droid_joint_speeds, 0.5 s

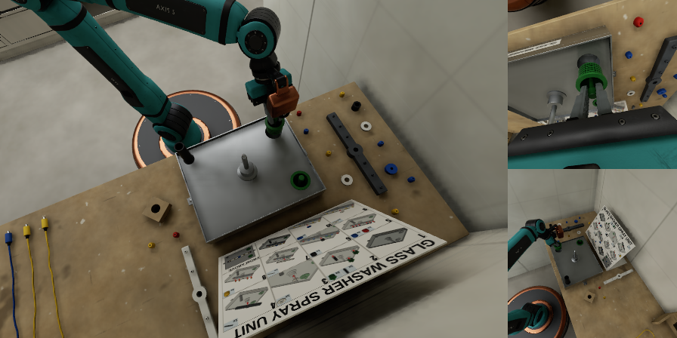R joints -58 -17 120 -20 64 58, 369 358 124, 39 5 -92, -11 99 0, 14. Camera 725 220 712, -36 6 -93, 29 95 -6

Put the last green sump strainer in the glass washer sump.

[0.00, 0.00, 0.00, 0.00, 0.00, 0.00, 1.00]
